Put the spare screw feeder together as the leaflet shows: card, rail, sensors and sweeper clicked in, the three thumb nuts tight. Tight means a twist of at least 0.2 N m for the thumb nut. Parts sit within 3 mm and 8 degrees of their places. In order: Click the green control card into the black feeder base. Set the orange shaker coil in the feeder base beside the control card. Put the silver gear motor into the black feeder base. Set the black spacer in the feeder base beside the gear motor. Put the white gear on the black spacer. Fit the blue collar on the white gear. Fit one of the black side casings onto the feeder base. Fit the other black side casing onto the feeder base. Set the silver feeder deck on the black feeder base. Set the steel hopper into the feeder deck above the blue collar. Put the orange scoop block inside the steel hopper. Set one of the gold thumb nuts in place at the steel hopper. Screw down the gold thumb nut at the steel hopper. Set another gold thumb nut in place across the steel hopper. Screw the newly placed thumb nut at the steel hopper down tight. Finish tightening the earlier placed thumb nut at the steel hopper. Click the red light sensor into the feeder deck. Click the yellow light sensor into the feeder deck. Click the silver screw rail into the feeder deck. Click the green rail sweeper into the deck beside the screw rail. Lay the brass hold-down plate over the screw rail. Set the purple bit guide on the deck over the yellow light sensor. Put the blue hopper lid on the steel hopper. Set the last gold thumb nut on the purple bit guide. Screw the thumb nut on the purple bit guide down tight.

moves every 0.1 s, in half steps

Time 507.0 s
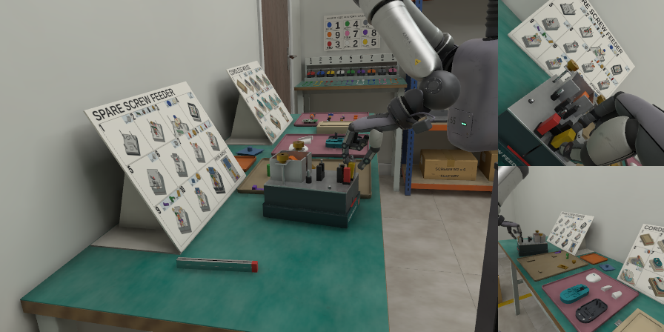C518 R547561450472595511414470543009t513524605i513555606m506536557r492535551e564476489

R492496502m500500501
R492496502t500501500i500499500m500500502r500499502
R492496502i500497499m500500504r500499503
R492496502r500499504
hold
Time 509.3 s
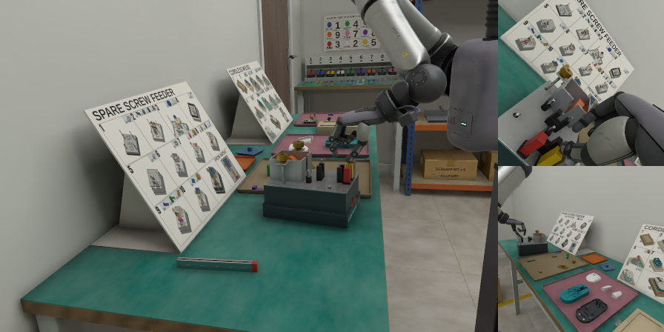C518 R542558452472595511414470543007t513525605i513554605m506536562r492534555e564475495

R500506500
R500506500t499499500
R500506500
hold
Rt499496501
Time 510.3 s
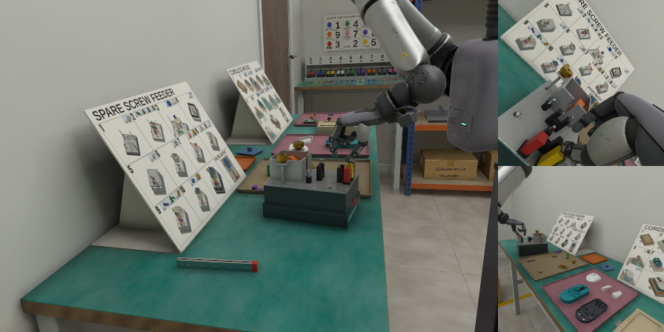C518 R541558452472596510414471543007t512526604i513554605m506536562r492534555e564475495

hold
Rt501501500
Rt501503500
Rt501504500
hold
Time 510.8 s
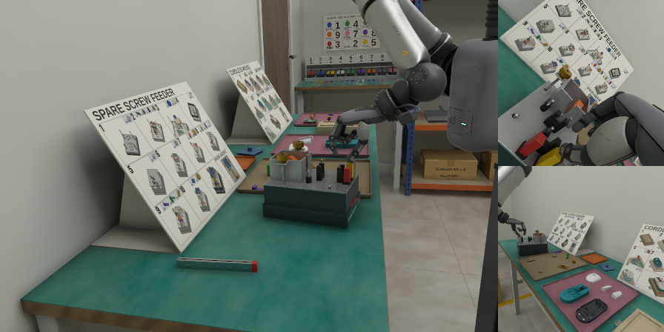C518 R542557452472595511414470543009t512524605i513554605m506536562r492534555e565475495

R500500500
R500504500
hold
R501506498
R501506498
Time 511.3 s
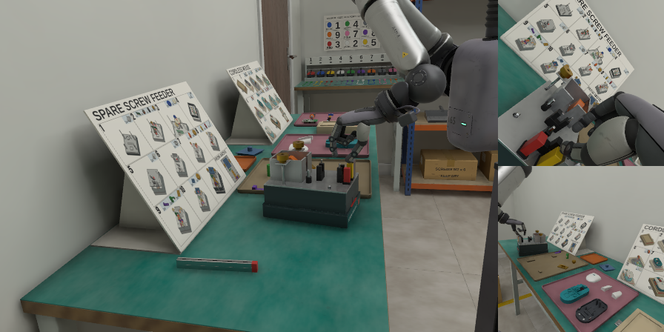C518 R541558452472595510414470543007t513526605i513554605m506536562r492534555e565475495

hold
R502506501
R502506501
R500506500
R500508500t499498500
Rt499497500
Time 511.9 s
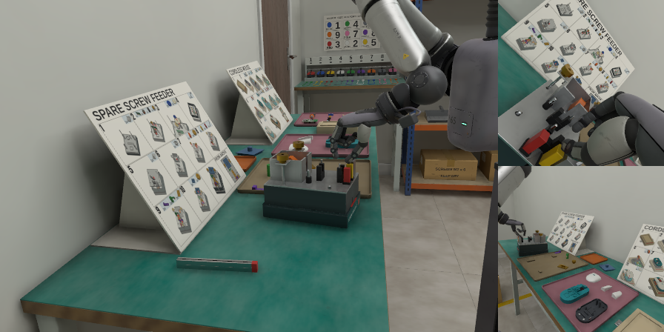C518 R542558452472595510414470543005t513528604i513554605m506536562r492534555e564475494

hold
R497504501500500500500t499495501
R497502501
R497498501t499494501
R500494500t499494502
R500492500
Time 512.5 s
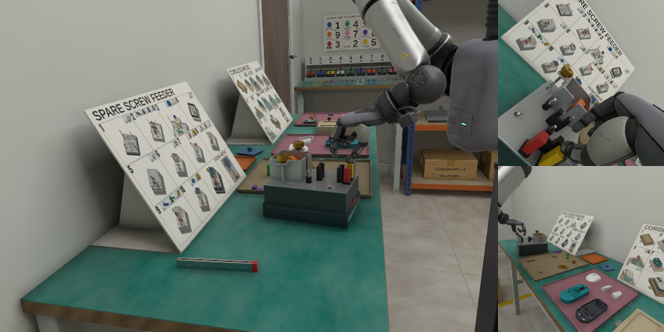C518 R542558452472596510414471543007t513525604i513554605m506536562r492534555e565475494

hold
Rt499497501
Rt500499500
Rt501502499
Rt501503499
R501496498500498500500
R498484496500492500500
R492472490499484497500t500501500e503492533
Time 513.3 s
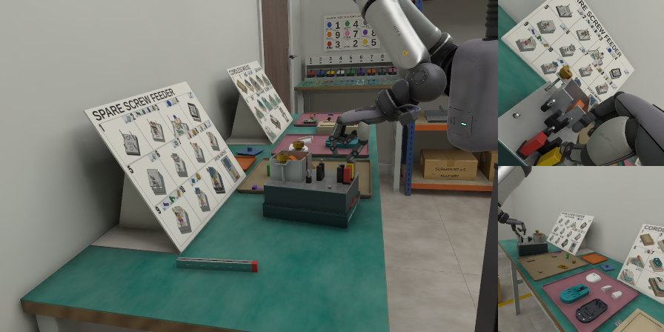C518 R541557452472596510414471542008t513525605i513554605m506536562r492534555e565474495

R484468485498472496500e502492546
R478470479499462494500e501496555
R474478474499454494500
R472484473500450493500
R474490474500450493500
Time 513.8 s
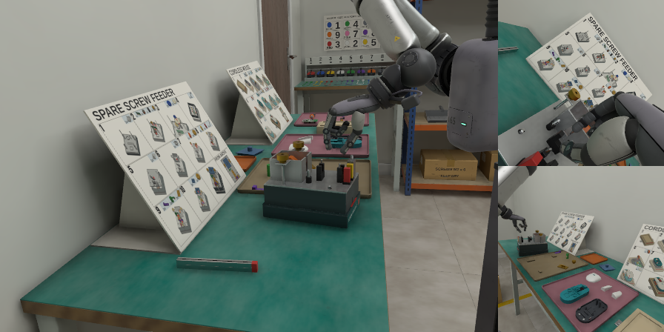C518 R537552448474597502405474518007t513525605i513554605m506536562r492534555e565474505

R475492475500450493500
R475494475499450494500
R477496476500450496500
R476498478502450494500
R476498478502450494500
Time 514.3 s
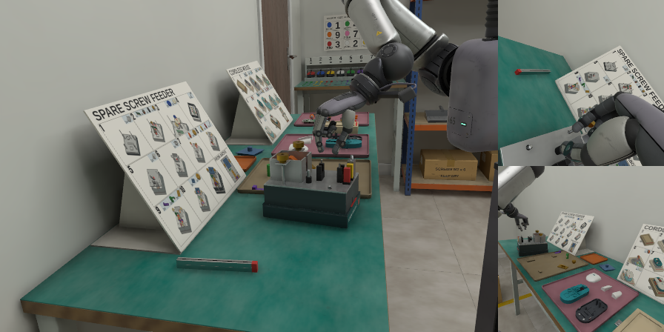C518 R532551443480598495403479484007t513525605i513554605m506536562r492534555e564476515

R476500478502450494500
R478500479502450494500e489526540
R479500477503450495500
R479500477503450495500
R479500477503450495500
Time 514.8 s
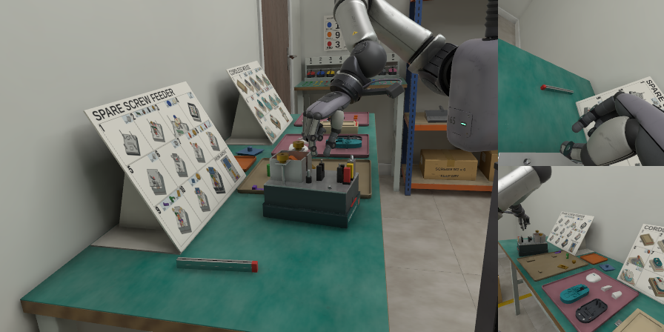C518 R528551438487599491414484451007t513525605i513554605m506536562r492534555e563480522

R479500477503450495500
R479500477505450496500
R479500477505450496500
R479500477505450496500
R477500476504450498500e473540502
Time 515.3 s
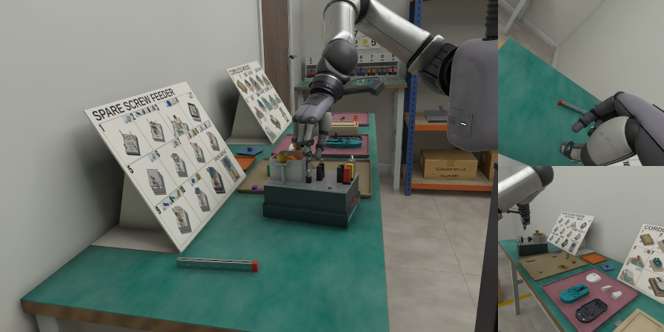C518 R524552435493599491433489427007t513525605i513554605m506536562r492534555e561483523

R478500474504448498500e462558504
R477500476506448499500e458570502
R477500476506448499500
R478500474506448499500
R477502473506450499500
